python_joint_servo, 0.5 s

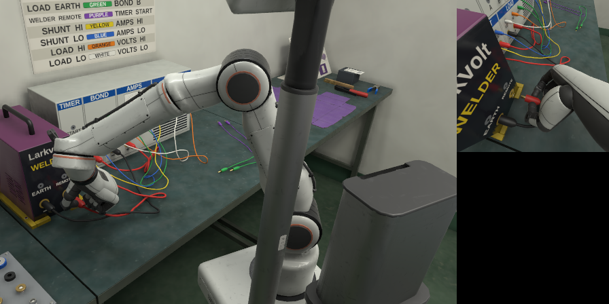R joints -58 18 107 -54 64 143, 474 428 42, 30 43 -85, 36 -88 -32, 3, tips 24 48 153, 26 82 156, 9 64 89, -14 61 80, -31 60 72. Torso joints 410. Base. Camera -440 486 717, 75 -44 -49, -47 -88 8
arm.servo_j([-1.010, 0.315, 1.874, -0.943, 1.115, 2.488])
arm.gripper.move(0.003)
arm.move_thumb(0.024, 0.048, 0.153)
arm.move_index(0.026, 0.082, 0.156)
arm.move_middle(0.009, 0.064, 0.089)
arm.move_ring(-0.014, 0.061, 0.080)
arm.move_little(-0.031, 0.060, 0.072)
torso.move(0.410)
base.move(0.000, 0.000, 0.000)

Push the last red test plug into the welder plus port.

arm.servo_j([-0.990, 0.351, 1.825, -0.942, 1.114, 2.464])
arm.gripper.move(0.000)
arm.move_thumb(0.029, 0.072, 0.142)
arm.move_index(0.031, 0.060, 0.143)
arm.move_ring(-0.015, 0.062, 0.079)
arm.move_little(-0.031, 0.059, 0.073)
